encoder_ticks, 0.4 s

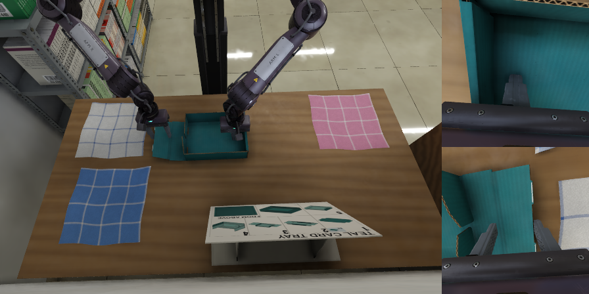R joints 50 50 -85 90 -52 -25 -59, 458 -223 49, 16 8 -98, -4 -100 -9, 59. L joints 58 16 -96 64 -63 -21 -47, 466 75 15, 0 1 -100, -2 -100 -1, 0. Torso joints 878. Base. Camera 964 12 871, -47 0 -88, 5 100 -2
2621,2613,1086,3073,1459,1758,1376,59,2711,2230,961,2773,1330,1805,1517,0,878,0,0,2048

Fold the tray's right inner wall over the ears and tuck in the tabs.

2751,2594,947,3070,1450,1846,1447,59,2704,2224,956,2759,1345,1808,1507,0,877,0,0,2048
